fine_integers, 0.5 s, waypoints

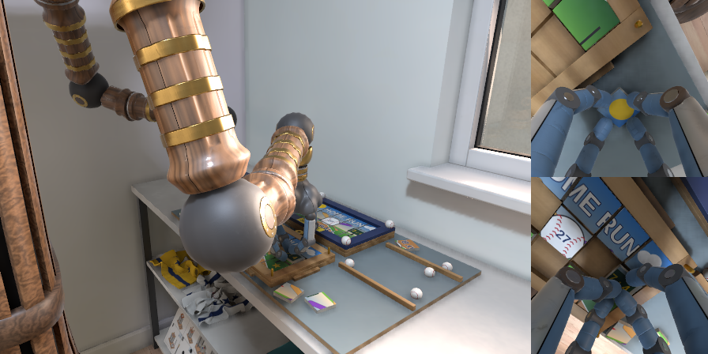R 461 -99 50, 0 0 -100, 3 -100 0, 0, tips 0 -10 170, 25 0 178, 0 5 166, -25 1 178. L 455 206 35, 0 0 -100, -99 -14 0, 35, tips 0 27 179, 28 0 179, 0 -28 180, -27 0 180. Base. Camera -50 -713 488, 55 78 -31, 82 -58 0
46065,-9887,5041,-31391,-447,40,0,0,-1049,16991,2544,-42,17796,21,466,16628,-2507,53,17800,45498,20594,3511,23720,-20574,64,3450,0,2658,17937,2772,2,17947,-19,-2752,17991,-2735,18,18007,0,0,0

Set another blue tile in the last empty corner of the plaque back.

46069,-9917,5587,-31387,-443,37,4154,0,-3080,17917,3054,39,17901,21,3073,17878,-3017,25,17891,45473,20601,3495,23722,-20568,82,1185,0,1521,17505,1229,12,17383,-24,-1033,17361,-1114,25,17389,9,5,2
